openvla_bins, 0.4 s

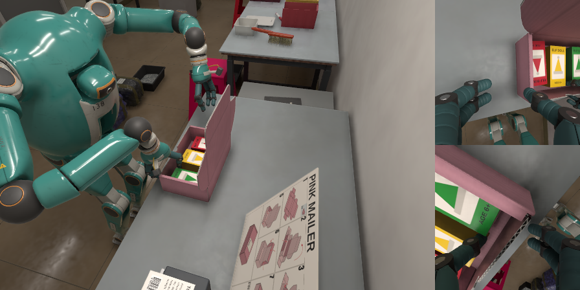R -169 81 905, 18 51 84, -95 32 1, 60, tips 0 -39 145, 12 38 146, -12 38 147. L -40 -152 999, 16 91 39, -39 42 -82, 47, tips 0 32 145, 12 -31 147, -12 -31 146. Base. Camera 726, -3 -71 -70

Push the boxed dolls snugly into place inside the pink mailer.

120 112 105 124 137 122 120 128 128 128 128 128 128 128 128 128 128 128 128 128 128 128 95 128 128 128 128 128 128 128 128 128 128 128 128
